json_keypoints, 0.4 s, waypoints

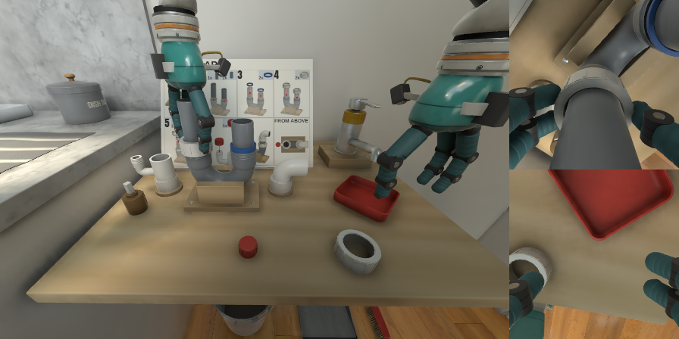R 421 -230 99, 0 0 -100, 26 -97 0, 77, tips 0 -48 145, 12 47 147, -12 47 146. L 513 113 134, -2 1 -100, -77 -63 1, 49, tips 0 34 145, 12 -32 146, -12 -32 146. Base. Head 1 31. Camera 198 1 256, 86 1 -51, 1 -100 0
{"right": {"points": [421.0, -230.0, 219.1, 408.7, -182.6, 99.2, 434.2, -276.6, 99.0], "thumb": [0.0, -47.8, 145.4], "index": [11.5, 46.8, 146.5], "middle": [-11.5, 46.6, 146.4]}, "left": {"points": [514.9, 112.2, 254.1, 486.1, 91.1, 134.5, 539.6, 134.8, 133.8], "thumb": [0.0, 34.0, 145.0], "index": [11.5, -32.2, 146.0], "middle": [-11.5, -32.2, 146.3]}, "base": [0.0, 0.0, 0.000], "head": [0.009, 0.535]}

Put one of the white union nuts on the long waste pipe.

{"right": {"points": [421.3, -229.7, 219.1, 409.0, -182.2, 99.2, 434.5, -276.5, 99.0], "thumb": [0.0, -48.2, 145.4], "index": [11.5, 46.6, 146.4], "middle": [-11.5, 46.9, 146.2]}, "left": {"points": [516.1, 113.7, 253.1, 486.6, 115.0, 133.6, 541.1, 112.8, 132.6], "thumb": [0.0, 15.4, 140.3], "index": [11.5, -18.9, 143.5], "middle": [-11.5, -18.8, 143.8]}, "base": [0.0, -0.2, 0.000], "head": [0.008, 0.535]}
